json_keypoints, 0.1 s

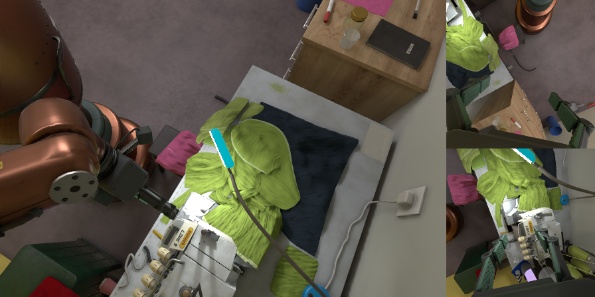R 392 -523 1038, 23 -30 -93, 66 -65 37, 70. L 677 -6 1206, 0 0 -100, 0 100 0, 138. Camera 495 -626 1592, 12 31 -94, 96 -28 3
{"right": {"points": [364.5, -487.4, 1148.9, 362.0, -493.8, 1021.0, 421.6, -551.9, 1054.1]}, "left": {"points": [676.7, -6.3, 1326.0, 676.6, 72.7, 1206.0, 676.6, -85.3, 1205.9]}}

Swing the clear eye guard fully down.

{"done": true}
